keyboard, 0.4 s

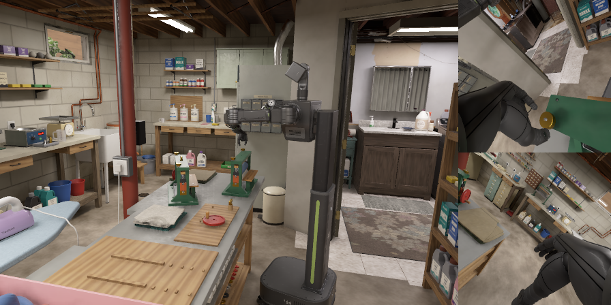R 216 281 2541, -18 98 -5, -97 -17 17, 80, tips 13 -7 104, 17 86 105, 3 85 105, -11 86 102, -23 85 87. L 100 393 2197, 0 100 1, -79 0 -61, 22, tips 13 -15 105, 13 -63 106, 5 -36 62, -8 -34 55, -18 -33 50. Base. Camera 667, 0 20 98, 100 -2 0

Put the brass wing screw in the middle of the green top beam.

R> s1 L> a41 r24 s58 i4 q21 x21 thumb 1 -9 -2 index 1 10 -2 little 0 0 -1
